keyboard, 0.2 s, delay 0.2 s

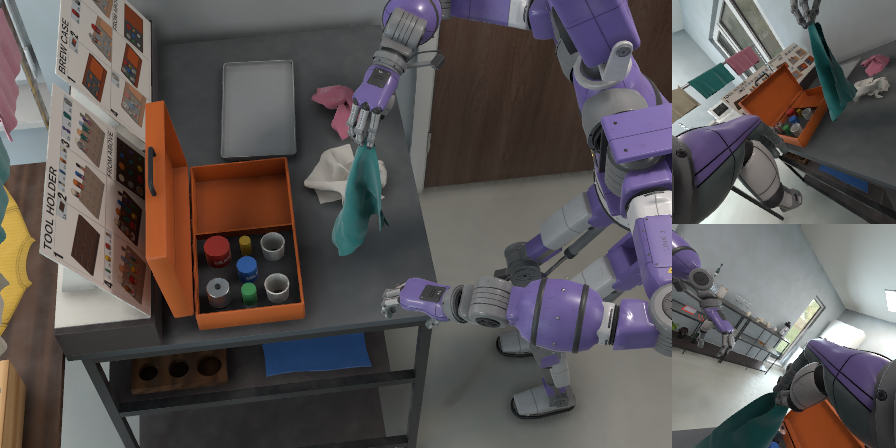R 40 1358 1173, -23 88 -41, -39 -47 -79, 0, tips 13 40 125, 22 49 125, 4 50 126, -12 47 122. L 120 1505 879, -18 98 9, 86 20 -47, 57, tips 15 -11 124, 21 -82 126, 4 -83 125, -12 -84 122. Base. Camera 2507, -1 81 58, 100 2 0

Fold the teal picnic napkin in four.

R> d2 r23 k2 e2 j1 L> x1
